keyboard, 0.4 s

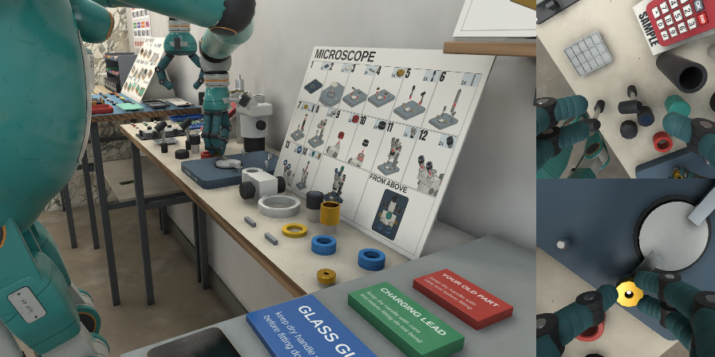R -119 255 1022, 0 100 -1, -31 0 -95, 14, tips 0 -15 145, 12 15 146, -12 17 146. L -240 133 1233, 0 100 0, 100 0 -2, 57, tips 0 38 136, 12 -37 137, -12 -37 137. Base. Camera 305, 0 31 95, 100 0 0

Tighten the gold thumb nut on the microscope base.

R> d2 f1 s1 e49 x13
